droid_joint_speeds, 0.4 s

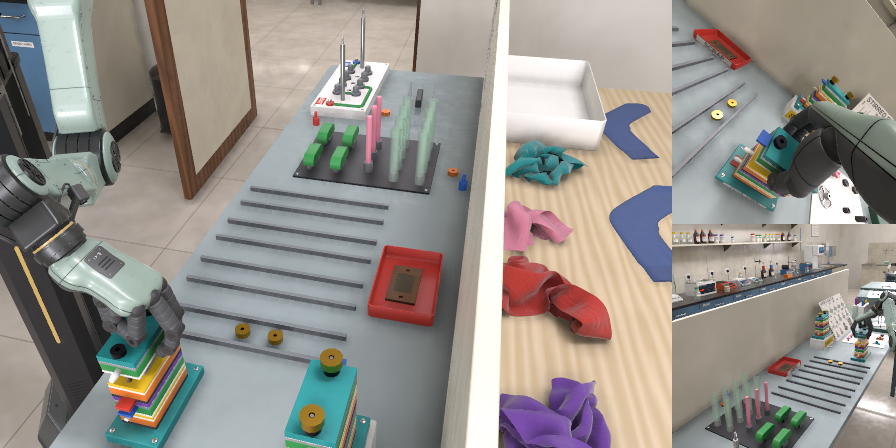R joints 96 18 101 33 -98 -56, 141 -531 143, -2 -5 -100, 86 -50 1, 50, tips 19 21 149, 31 90 150, 8 90 150, -14 52 67. Torso joints 681. Base. Camera 263 -1124 731, 21 78 -59, 96 -27 -1

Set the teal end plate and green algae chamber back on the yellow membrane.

[-0.02, 0.01, -0.02, -0.01, 0.01, 0.01, 0.69, 0.000, 0.000, 0.000, 0.000, 0.000, 0.000, 0.000, 0.000, 0.000, 0.000, 0.000, 0.000, 0.000, 0.000, 0.000, 0.000]
